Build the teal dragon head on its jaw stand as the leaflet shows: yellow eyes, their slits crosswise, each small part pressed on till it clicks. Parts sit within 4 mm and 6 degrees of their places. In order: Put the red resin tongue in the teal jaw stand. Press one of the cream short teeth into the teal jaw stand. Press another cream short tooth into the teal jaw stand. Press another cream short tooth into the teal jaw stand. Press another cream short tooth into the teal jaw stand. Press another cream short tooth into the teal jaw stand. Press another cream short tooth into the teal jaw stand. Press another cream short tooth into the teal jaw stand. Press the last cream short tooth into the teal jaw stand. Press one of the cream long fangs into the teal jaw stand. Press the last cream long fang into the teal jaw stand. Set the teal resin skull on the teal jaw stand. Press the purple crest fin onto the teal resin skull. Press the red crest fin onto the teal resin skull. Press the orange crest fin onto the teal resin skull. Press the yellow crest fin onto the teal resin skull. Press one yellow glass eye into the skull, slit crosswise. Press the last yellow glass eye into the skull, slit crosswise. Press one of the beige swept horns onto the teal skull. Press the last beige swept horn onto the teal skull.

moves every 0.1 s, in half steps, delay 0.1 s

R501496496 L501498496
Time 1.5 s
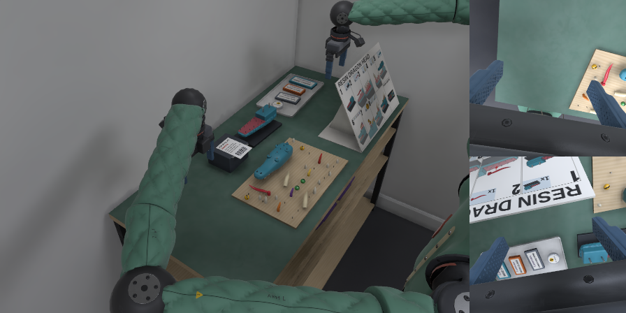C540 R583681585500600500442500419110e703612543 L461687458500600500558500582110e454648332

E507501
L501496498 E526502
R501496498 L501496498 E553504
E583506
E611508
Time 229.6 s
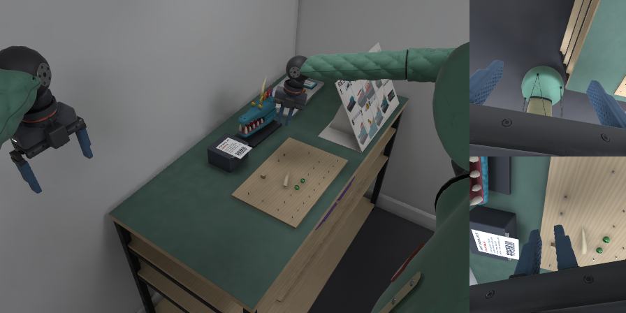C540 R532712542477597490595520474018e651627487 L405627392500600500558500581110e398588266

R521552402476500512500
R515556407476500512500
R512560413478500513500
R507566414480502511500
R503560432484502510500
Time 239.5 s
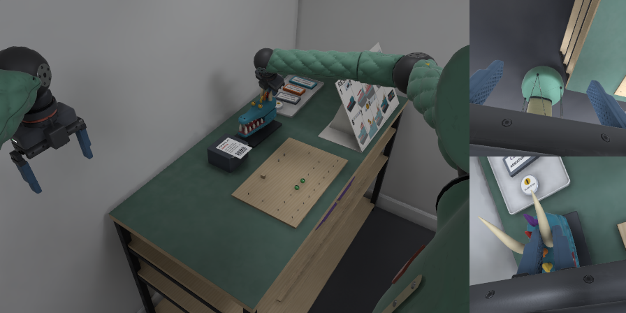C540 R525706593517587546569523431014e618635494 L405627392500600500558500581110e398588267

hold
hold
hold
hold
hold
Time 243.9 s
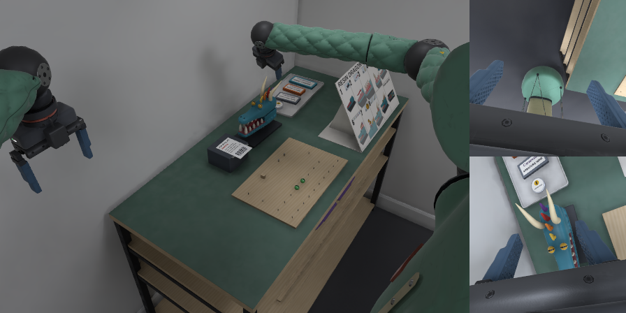C540 R523679584516587546569524431070e625625494 L405627392500600500558500581110e398588266

hold
hold
hold
hold
hold
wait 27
done
